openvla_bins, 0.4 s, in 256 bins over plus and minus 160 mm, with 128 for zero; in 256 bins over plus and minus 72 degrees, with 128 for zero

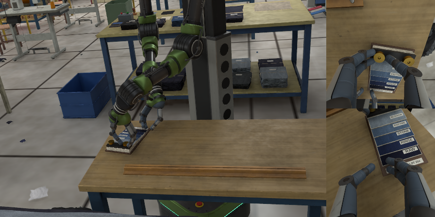R -64 77 1651, -28 95 -13, -82 -17 55, 24, tips 0 -21 145, 12 20 147, -12 20 147. L -157 137 1515, 14 90 42, -94 -2 34, 22, tips 0 19 145, 12 -20 147, -12 -20 147. Base. Camera 1670, -12 -89 -44

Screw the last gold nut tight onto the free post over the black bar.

128 128 128 128 128 128 54 128 128 128 128 128 128 128 128 128 128 128 128 128 128 128 7 128 122 128 128 129 128 128 130 128 128 128 128
